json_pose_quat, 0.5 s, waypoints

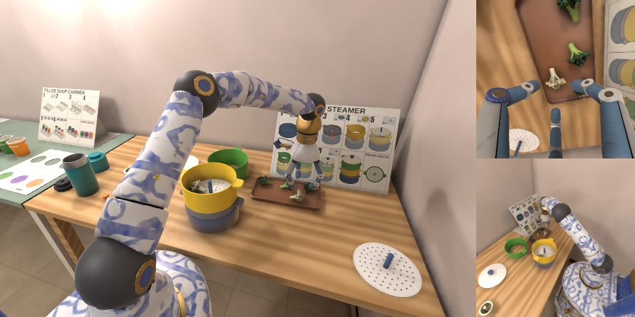R 555 -244 86, -1 1 -100, 74 -67 -1, 58, tips 0 -37 146, 32 18 147, -32 19 147. Base. Camera -88 -261 540, 81 29 -51, 32 -95 -3
{"arm": {"position": [0.555, -0.244, 0.086], "rotation": [0.006, -0.914, -0.405, 0.001], "gripper": 0.058, "thumb": [0.000, -0.037, 0.146], "index": [0.032, 0.018, 0.147], "middle": [-0.032, 0.019, 0.147]}, "base": [0.000, 0.000, 0.000]}

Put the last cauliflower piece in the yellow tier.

{"arm": {"position": [0.555, -0.244, 0.055], "rotation": [0.005, -0.914, -0.405, 0.000], "index": [0.031, 0.018, 0.147]}}
